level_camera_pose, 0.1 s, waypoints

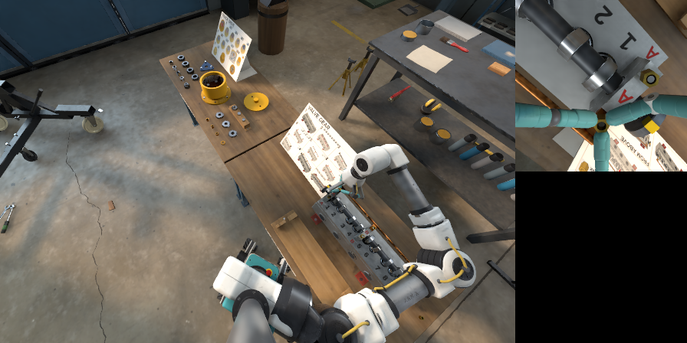R 365 845 312, -1 100 0, -73 -1 68, 11, tips 0 -11 167, 11 6 168, -11 7 168. Base. Camera 1017, -1 90 44, 100 1 0
R591711328499600500427499568011t500500500i500500500m500500500 B500500500

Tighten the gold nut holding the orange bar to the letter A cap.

R591711328500600500401500516014t500498499i503501499m499501499 B500499501
